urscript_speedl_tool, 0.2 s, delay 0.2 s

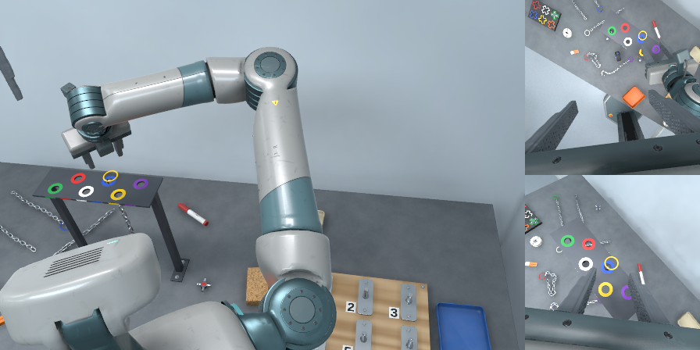R -432 731 826, -27 85 44, 85 -1 53, 58. L -534 455 667, 0 100 0, 87 0 49, 128. Base. Camera 1199, -6 70 71, 100 8 0

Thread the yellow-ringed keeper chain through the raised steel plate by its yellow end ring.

halt
